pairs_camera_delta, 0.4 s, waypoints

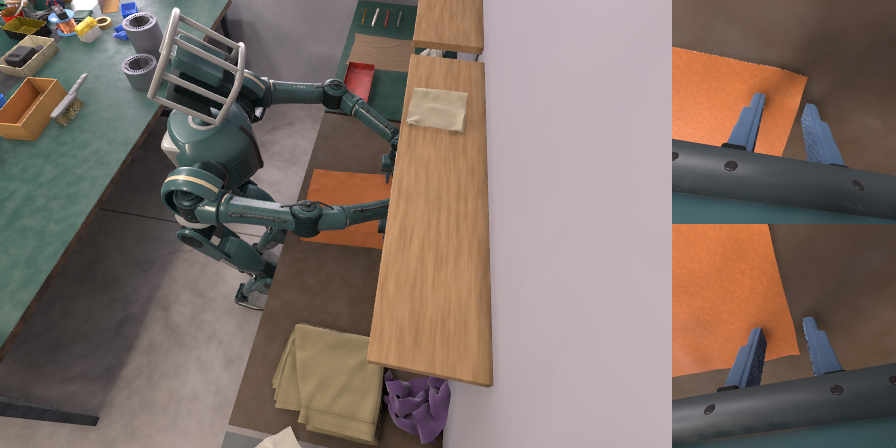R 197 55 1298, 0 53 85, 99 10 -6, 38. L 225 -170 1439, 1 53 85, 99 10 -7, 38. Base. Camera 1929, 0 -53 -85

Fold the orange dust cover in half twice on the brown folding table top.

R: position x=+0 y=+2 z=+2 | L: position x=+0 y=+1 z=+2 | base forward=+0 left=+0 turn_left=+0.0
